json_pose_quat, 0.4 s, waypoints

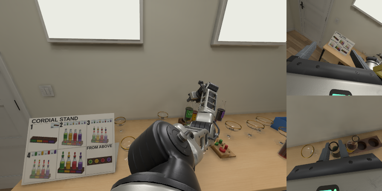R -183 -827 249, 21 -71 -67, -96 -29 0, 27. L 343 236 569, 52 -78 -33, -78 -60 19, 110. Base. Head -80 21. Camera 56 -92 546, 17 -92 -35, -98 -18 0
{"right": {"position": [-0.183, -0.827, 0.249], "rotation": [0.243, 0.734, -0.544, 0.326], "gripper": 0.027}, "left": {"position": [0.343, 0.236, 0.569], "rotation": [0.322, 0.754, -0.311, 0.481], "gripper": 0.110}, "base": [0.000, 0.000, 0.000], "head": [-1.391, 0.360]}

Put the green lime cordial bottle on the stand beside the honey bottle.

{"right": {"position": [-0.175, -0.848, 0.236], "rotation": [0.246, 0.730, -0.548, 0.325], "gripper": 0.017}, "left": {"position": [0.343, 0.237, 0.569]}}
